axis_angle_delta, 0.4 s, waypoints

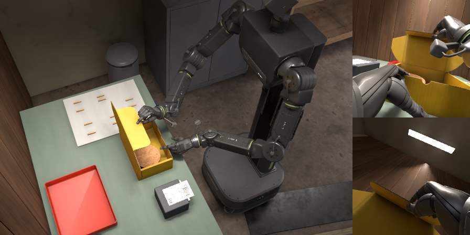R 667 -22 229, 94 32 -11, 12 -1 99, 0, tips 13 42 102, 13 54 105, 6 38 52, -8 34 48, -18 34 43. L 555 21 62, 60 -64 -49, -80 -49 -34, 58, tips 13 11 103, 13 -85 105, 5 -36 61, -8 -33 56, -18 -33 50. Base. Camera 933 845 1547, -26 -52 -82, -91 42 3

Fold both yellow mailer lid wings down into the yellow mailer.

right position: 0.3 0.0 -0.6; rotation: -0.27 -0.90 0.36 0.6; thumb: 0.2 1.0 -0.4; index: 0.2 -1.3 -0.4; middle: 0.0 0.0 0.0; ring: -0.1 0.2 -0.1; little: 0.0 0.2 -0.1
left position: 0.0 -0.1 -0.4; rotation: -0.74 0.51 -0.42 1.0; gripper: 4.4; thumb: 0.0 0.0 0.0; index: -0.3 1.0 0.2; middle: 0.0 -0.3 0.3; ring: 0.0 0.0 0.0; little: 0.0 0.0 0.1
base: 0.0 0.0 0.0
